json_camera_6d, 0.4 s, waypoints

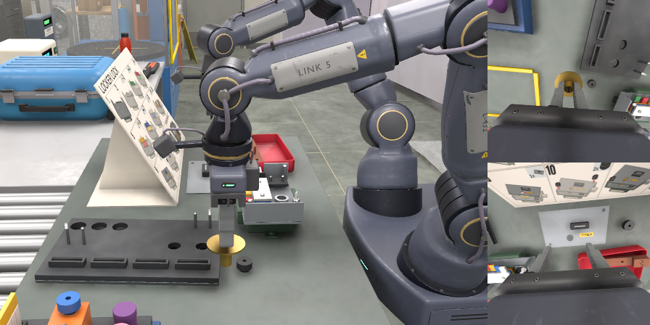R -63 -55 1166, -2 92 38, -7 -38 92, 68. L -26 106 744, -2 92 38, -7 -39 92, 17. Base. Camera 505, 2 -92 -39
{"right": {"position": [-0.063, -0.055, 1.166], "rotation": [-0.997, 0.013, -0.074, -0.073, -0.381, 0.922], "gripper": 0.068}, "left": {"position": [-0.026, 0.106, 0.744], "rotation": [-0.997, 0.008, -0.075, -0.073, -0.385, 0.920], "gripper": 0.017}, "base": [0.000, 0.000, 0.000]}

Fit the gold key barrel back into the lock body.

{"right": {"position": [-0.092, -0.024, 1.211], "rotation": [-0.997, 0.009, -0.075, -0.072, -0.384, 0.920], "gripper": 0.068}, "left": {"position": [0.027, 0.030, 0.853], "rotation": [-0.997, 0.010, -0.074, -0.072, -0.385, 0.920], "gripper": 0.000}, "base": [0.000, 0.000, 0.000]}
